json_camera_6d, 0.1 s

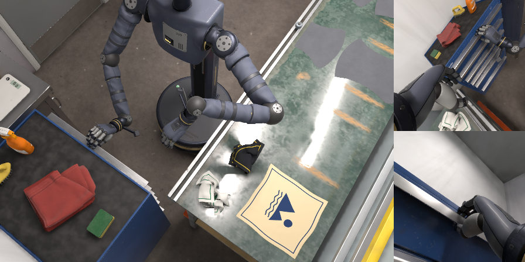R -461 73 1561, -57 79 -23, -6 -32 -95, 14, tips 16 33 123, 21 61 123, 4 63 123, -12 63 122, -28 65 109. L -96 20 1433, 2 38 92, 87 -47 18, 46, tips 14 -17 125, 21 -77 125, 4 -77 125, -12 -78 121, -27 -80 109. Base. Camera 1581, -2 -38 -92
{"right": {"position": [-0.461, 0.073, 1.561], "rotation": [0.816, 0.529, -0.231, -0.059, -0.322, -0.945], "gripper": 0.014, "thumb": [0.016, 0.033, 0.123], "index": [0.021, 0.061, 0.123], "middle": [0.004, 0.063, 0.123], "ring": [-0.012, 0.063, 0.122], "little": [-0.028, 0.065, 0.109]}, "left": {"position": [-0.096, 0.020, 1.433], "rotation": [-0.497, -0.798, 0.340, 0.868, -0.465, 0.175], "gripper": 0.046, "thumb": [0.014, -0.017, 0.125], "index": [0.021, -0.077, 0.125], "middle": [0.004, -0.077, 0.125], "ring": [-0.012, -0.078, 0.121], "little": [-0.027, -0.080, 0.109]}, "base": [0.000, 0.000, 0.000]}

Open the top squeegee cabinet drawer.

{"right": {"position": [-0.455, 0.064, 1.561], "rotation": [0.817, 0.529, -0.230, -0.064, -0.314, -0.947], "gripper": 0.000, "thumb": [0.019, 0.061, 0.111], "index": [0.021, 0.051, 0.119], "middle": [0.004, 0.060, 0.123], "ring": [-0.013, 0.063, 0.122], "little": [-0.028, 0.065, 0.109]}, "left": {"position": [-0.094, 0.017, 1.433], "rotation": [-0.497, -0.798, 0.342, 0.868, -0.464, 0.178], "gripper": 0.046, "thumb": [0.015, -0.017, 0.125], "index": [0.021, -0.077, 0.125], "middle": [0.004, -0.077, 0.125], "ring": [-0.012, -0.077, 0.121], "little": [-0.027, -0.079, 0.109]}, "base": [0.000, 0.000, 0.000]}
